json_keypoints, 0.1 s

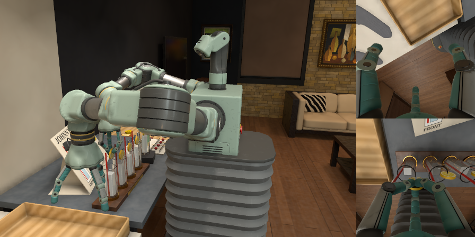R 456 26 227, -1 1 -100, -49 -87 0, 4, tips 0 -10 145, 7 1 145, -11 6 147. L 320 440 272, 0 0 -100, 0 -100 0, 142, tips 0 82 147, 71 -41 147, -71 -41 147. Base. Camera -65 1047 670, 21 -94 -26, -97 -22 1
{"right": {"points": [457.1, 24.9, 347.4, 462.2, 35.8, 227.4, 450.6, 15.2, 227.4], "thumb": [0.0, -9.8, 144.9], "index": [6.6, 1.3, 145.3], "middle": [-11.5, 6.0, 146.8]}, "left": {"points": [320.0, 440.0, 391.6, 319.8, 358.7, 271.8, 319.8, 520.8, 271.4], "thumb": [0.0, 82.0, 146.6], "index": [71.1, -41.0, 146.5], "middle": [-71.1, -41.0, 146.5]}, "base": [0.0, 0.0, 0.000]}

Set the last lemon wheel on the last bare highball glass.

{"right": {"points": [463.2, 26.9, 336.0, 462.1, 35.3, 215.9, 452.1, 17.9, 216.4], "thumb": [0.0, -4.8, 142.5], "index": [-3.4, 0.2, 140.3], "middle": [1.5, -1.8, 138.9]}, "left": {"points": [320.1, 439.9, 391.5, 319.8, 358.7, 271.6, 319.8, 520.8, 271.4]}, "base": [0.1, -0.1, 0.000]}
